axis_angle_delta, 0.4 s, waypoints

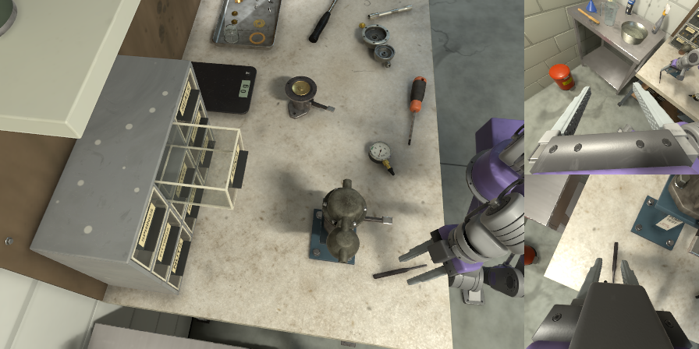R 231 -452 73, 14 -38 -92, -94 -34 0, 35. L 362 62 355, 42 -67 -62, -71 -67 24, 80. Camera 434 -681 836, -44 -11 -89, -15 99 -5

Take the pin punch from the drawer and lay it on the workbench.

right position: 0.9 0.0 3.3; rotation: -0.89 -0.44 0.09 0.1
left position: 0.0 0.0 0.0
